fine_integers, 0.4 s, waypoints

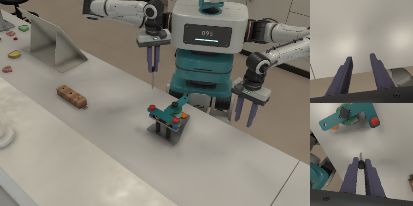R 312 -207 264, 0 -1 -100, 44 -90 1, 15. L 460 180 167, 0 0 -100, -50 -87 0, 40. Base. Camera 1404 4 966, -77 -14 -62, -19 98 1
31173,-20735,26352,30500,7078,-27,1454,46017,17972,16676,-30335,8120,-24,3992,0,0,0

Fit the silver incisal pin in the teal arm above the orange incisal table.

31522,-6461,25854,28447,13417,25,46,46022,17955,16718,-30345,8121,-38,3992,3,-5,1
